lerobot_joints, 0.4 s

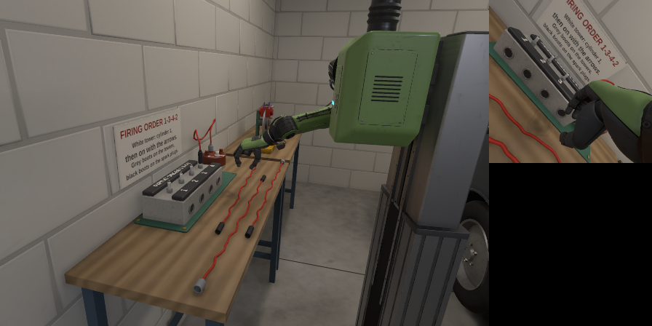R joints -33 61 134 -55 51, 387 -344 139, 23 -24 -94, 97 3 23, 34, tips 15 22 124, 24 71 125, 6 71 125, -10 40 66. Torso joints 746. Base. Camera 251 755 516, 12 -94 -32, -99 -14 3
{"j1.pos": -33.2, "j2.pos": 61.5, "j3.pos": 133.5, "j4.pos": -54.7, "j5.pos": 51.2, "grip.pos": 35, "thumb_x.pos": 15.0, "thumb_y.pos": 22.2, "thumb_z.pos": 124.0, "index_x.pos": 23.7, "index_y.pos": 71.1, "index_z.pos": 125.3, "middle_x.pos": 6.0, "middle_y.pos": 70.6, "middle_z.pos": 124.9, "ring_x.pos": -10.0, "ring_y.pos": 40.0, "ring_z.pos": 66.0, "t1.pos": 745.7, "forward.pos": 0.0, "left.pos": 0.0, "turn_left.pos": 0.0}

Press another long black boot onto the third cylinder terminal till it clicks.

{"j1.pos": -33.0, "j2.pos": 60.9, "j3.pos": 133.7, "j4.pos": -55.0, "j5.pos": 50.6, "grip.pos": 35, "thumb_x.pos": 15.0, "thumb_y.pos": 22.3, "thumb_z.pos": 124.0, "index_x.pos": 23.6, "index_y.pos": 71.3, "index_z.pos": 125.2, "middle_x.pos": 6.0, "middle_y.pos": 70.7, "middle_z.pos": 124.8, "ring_x.pos": -10.0, "ring_y.pos": 39.9, "ring_z.pos": 66.5, "t1.pos": 745.7, "forward.pos": -0.4, "left.pos": 0.0, "turn_left.pos": -2.0}
